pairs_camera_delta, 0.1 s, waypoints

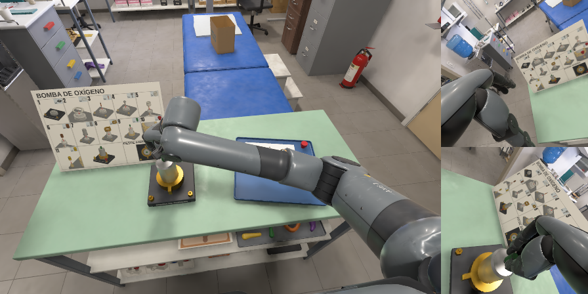R -176 24 629, 1 63 77, -83 -43 36, 6, tips 17 33 124, 24 56 126, 6 54 124, -14 43 57. L -460 10 280, 0 64 77, 43 69 -58, 96, tips 17 13 122, 29 -106 123, 6 -107 125, -18 -107 121. Base. Head -8 50. Camera 678, 0 -64 -77

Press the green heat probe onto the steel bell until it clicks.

R: position x=+1 y=+2 z=+3 rotation rx=+0.0 ry=+0.4 rz=-0.3 grip=-6 thumb thumb_x=+3 thumb_y=+19 thumb_z=-6 index index_x=-1 index_y=-13 index_z=-5 middle middle_x=+0 middle_y=-5 middle_z=-3 ring ring_x=+0 ring_y=-1 ring_z=+0 | L: position x=+0 y=-1 z=+1 | base forward=+0 left=+0 turn_left=+0.0 | head pan=+0.9 tilt=-0.3
